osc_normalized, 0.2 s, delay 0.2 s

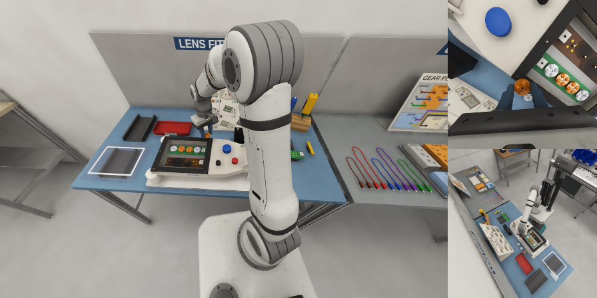R 525 150 119, 0 1 -100, -52 86 0, 33. Base. Head -8 51. Camera -1 139 641, 62 -9 -78, -14 -99 0

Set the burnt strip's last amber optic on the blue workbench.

[0.193, -0.112, -0.176, -0.002, -0.009, -0.123, 0.52, 0.000, 0.000, 0.000, 0.000, 0.000]
